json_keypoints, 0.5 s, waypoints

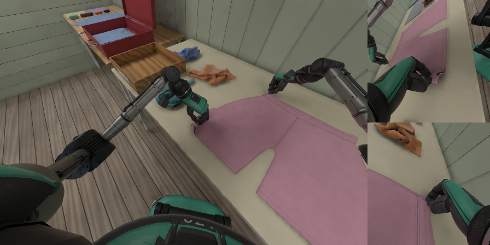R 707 -336 28, 0 0 -100, 95 31 0, 0, tips 14 53 118, 17 58 125, 3 54 123, -12 53 122, -28 54 109. L 464 26 34, 1 0 -100, 17 99 0, 0, tips 15 -48 120, 18 -61 125, 5 -58 124, -12 -55 122, -27 -56 109. Base. Head 10 45. Camera 146 14 458, 58 12 -81, 17 -98 -3
{"right": {"points": [706.6, -336.1, 147.9, 697.5, -339.2, 27.9, 716.5, -333.0, 28.0], "thumb": [13.8, 53.0, 117.8], "index": [17.1, 57.6, 124.8], "middle": [3.2, 53.8, 123.1], "ring": [-12.2, 52.5, 121.8], "little": [-28.1, 54.3, 109.3]}, "left": {"points": [463.0, 26.0, 154.0, 465.6, 35.9, 34.0, 462.3, 16.2, 34.0], "thumb": [15.1, -48.1, 119.8], "index": [18.4, -61.0, 125.2], "middle": [4.6, -58.5, 124.1], "ring": [-12.1, -55.0, 121.7], "little": [-27.4, -56.2, 109.4]}, "base": [0.0, 0.0, 0.000], "head": [0.175, 0.785]}

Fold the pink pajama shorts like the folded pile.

{"right": {"points": [699.7, -341.9, 178.4, 691.2, -345.0, 58.3, 710.2, -338.9, 58.5], "thumb": [14.7, 43.2, 124.6], "index": [21.0, 53.7, 125.7], "middle": [4.0, 52.3, 125.3], "ring": [-12.2, 48.5, 121.8], "little": [-27.0, 50.3, 109.3]}, "left": {"points": [456.4, 19.1, 192.3, 458.5, 28.5, 72.2, 455.0, 8.8, 72.3], "thumb": [19.7, -71.0, 106.5], "index": [19.6, -39.6, 116.5], "middle": [4.6, -50.0, 120.0], "ring": [-12.1, -55.7, 121.7], "little": [-27.3, -56.5, 109.4]}, "base": [0.0, 0.0, 0.001]}
